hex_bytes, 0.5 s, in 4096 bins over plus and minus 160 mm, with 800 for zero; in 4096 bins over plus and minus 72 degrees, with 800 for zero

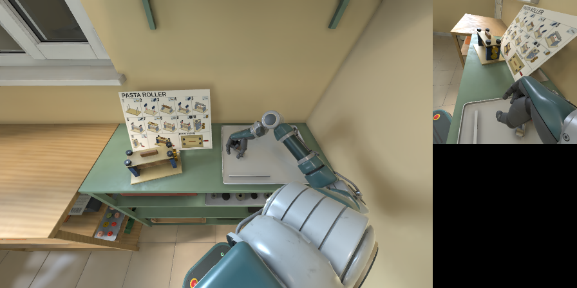R 78 535 386, -20 90 -38, -86 2 50, 17, tips 15 24 125, 15 69 126, 6 44 74, -10 40 66, -21 39 60. Base. Head -39 50. Camera 620, 0 77 64, 100 0 0

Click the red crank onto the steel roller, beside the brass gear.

79A6F97D27E77FC807D1D800800800800800800800800800800800800800800800800800800800800
